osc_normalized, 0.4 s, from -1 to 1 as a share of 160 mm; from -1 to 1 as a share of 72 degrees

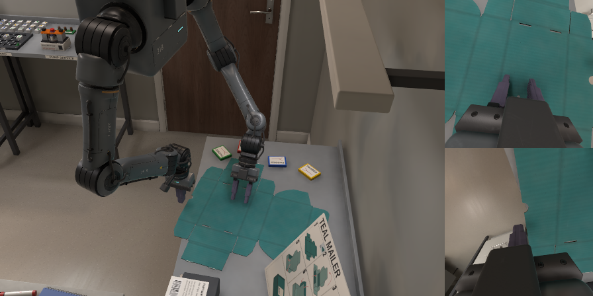R 100 -41 30, 0 0 -100, 100 0 0, 0. L 300 41 20, 0 -58 -81, -100 0 0, 40. Base. Camera 590 -1003 1169, -25 72 -64, 94 33 0

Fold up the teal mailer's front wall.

[0.050, -0.001, -0.102, -0.005, -0.004, 0.000, 1.00, -0.009, 0.001, -0.001, 0.000, 0.000, 0.000, 0.15, 0.000, 0.000, 0.000]
